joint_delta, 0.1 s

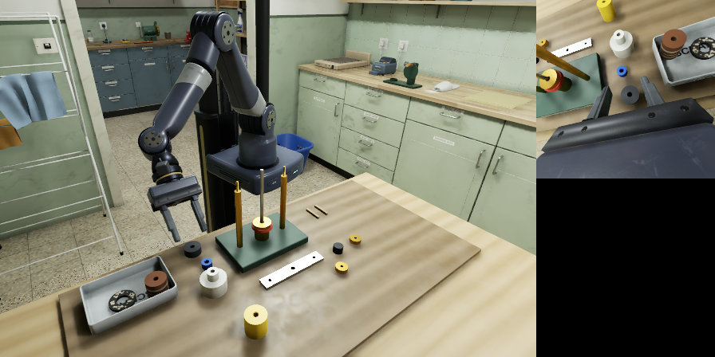R joints 77 41 86 59 48 75, 319 -486 895, 69 -14 -71, -21 -98 -1, 54. Torso joints 436. Base. Camera 849 -804 1360, -59 65 -48, 73 68 1

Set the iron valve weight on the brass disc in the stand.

R500503502505496494500 B500500500
